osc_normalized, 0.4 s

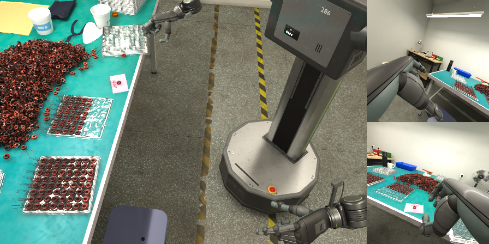R 443 -554 962, 50 10 -86, 70 -62 34, 25, tips 19 25 129, 20 82 129, 7 52 89, -12 48 79, -26 46 71. L 680 360 970, 41 -79 -46, -90 -27 -34, 83, tips 18 13 147, 18 -124 147, 7 -52 89, -11 -48 79, -25 -47 71. Camera 1138 494 1875, -42 -49 -77, -78 63 2

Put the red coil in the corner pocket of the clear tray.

[0.184, -0.056, -0.024, -0.322, 0.134, 0.276, 0.59, -0.001, -0.011, -0.001, 0.000, -0.004, 0.000, 0.000, 0.004, -0.008, 0.007, -0.001, 0.001, 0.000, 0.000, -0.007, 0.000, 0.000, 0.000, 0.000, 0.000, 0.000, -0.46, 0.000, 0.000, 0.000, 0.000, 0.000, 0.000, 0.000, 0.000, 0.000, 0.000, 0.000, 0.000, 0.000, 0.000, 0.000]
